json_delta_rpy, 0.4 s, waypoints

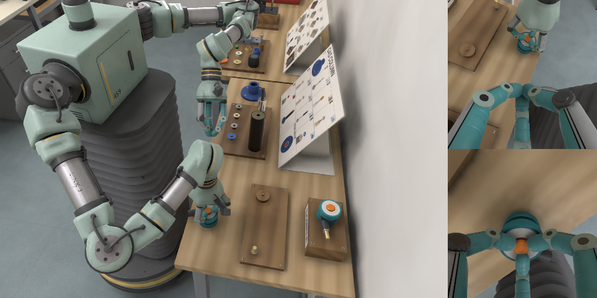R 412 -170 44, 0 0 -100, -91 -41 0, 16, tips 0 -18 131, 13 8 131, -13 8 131. L 363 8 193, 19 -61 -77, -52 -73 45, 0, tips 0 8 147, 7 -4 147, -6 -4 147. Base. Camera 606 -632 836, -21 66 -72, 95 31 1

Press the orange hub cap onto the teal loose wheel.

{"right": {"position": {"x": -0.7, "y": -0.3, "z": -0.8}, "rotation": {"roll": -0.1, "pitch": 0.0, "yaw": 0.0}, "grip": 0.16, "thumb": {"thumb_x": 0.0, "thumb_y": -3.5, "thumb_z": 0.1}, "index": {"index_x": 3.1, "index_y": 1.7, "index_z": 0.3}, "middle": {"middle_x": -3.0, "middle_y": 1.7, "middle_z": 0.2}}, "left": {"position": {"x": -0.7, "y": 0.0, "z": 0.5}, "thumb": {"thumb_x": 0.0, "thumb_y": -3.3, "thumb_z": -1.7}, "index": {"index_x": -4.2, "index_y": 3.0, "index_z": -2.7}, "middle": {"middle_x": 4.3, "middle_y": 2.5, "middle_z": -3.0}}, "base": {"forward": 0.1, "left": 0.1, "turn_left": 0.0}}
